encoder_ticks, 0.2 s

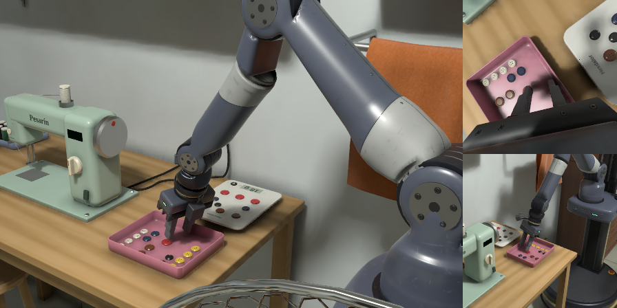R joints 8 58 86 -15 15 -156, 599 -92 25, 34 -12 -93, -33 -95 0, 36. Torso joints 511. Camera -18 681 600, 49 -79 -37, -84 -54 2
2141,2711,3024,1882,2224,276,36,511

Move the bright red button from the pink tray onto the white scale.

2127,2712,3015,1873,2234,296,33,511
